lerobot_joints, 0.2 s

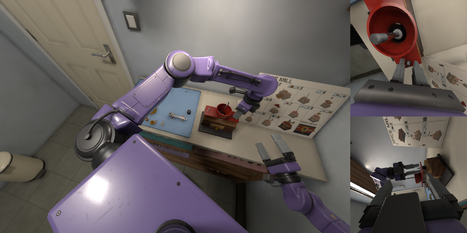R joints 102 72 39 124 96 -41 -93, 490 -147 179, 67 74 0, 0 0 -100, 94. L joints 102 5 65 63 -41 -89 -18, 578 4 137, 0 0 -100, 99 -12 0, 23. Torso joints 810. Base. Head 40 58. Camera 103 44 661, 41 34 -85, 64 -77 0
{"right_j1.pos": 102.4, "right_j2.pos": 71.6, "right_j3.pos": 38.9, "right_j4.pos": 124.2, "right_j5.pos": 95.8, "right_j6.pos": -40.9, "right_j7.pos": -92.8, "right_grip.pos": 100, "left_j1.pos": 102.1, "left_j2.pos": 5.1, "left_j3.pos": 64.7, "left_j4.pos": 63.2, "left_j5.pos": -41.5, "left_j6.pos": -89.0, "left_j7.pos": -18.4, "left_grip.pos": 24, "t1.pos": 809.6, "forward.pos": 0.0, "left.pos": 0.0, "turn_left.pos": 0.0, "pan.pos": 39.9, "tilt.pos": 57.9}

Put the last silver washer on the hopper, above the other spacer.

{"right_j1.pos": 102.3, "right_j2.pos": 71.6, "right_j3.pos": 38.9, "right_j4.pos": 124.2, "right_j5.pos": 95.8, "right_j6.pos": -41.0, "right_j7.pos": -92.8, "right_grip.pos": 100, "left_j1.pos": 105.2, "left_j2.pos": 6.0, "left_j3.pos": 67.2, "left_j4.pos": 63.6, "left_j5.pos": -38.3, "left_j6.pos": -94.3, "left_j7.pos": -16.4, "left_grip.pos": 24, "t1.pos": 810.2, "forward.pos": 0.0, "left.pos": 0.0, "turn_left.pos": 0.0, "pan.pos": 39.9, "tilt.pos": 57.9}
